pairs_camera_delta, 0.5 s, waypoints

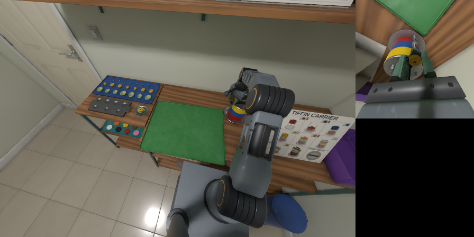R 373 -125 787, 1 56 83, -57 -68 46, 32. Base. Head 14 55. Camera 744, 0 -57 -82

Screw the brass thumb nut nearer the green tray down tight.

position x=+0 y=+0 z=+0 grip=-19 | base forward=+0 left=+0 turn_left=-0.1
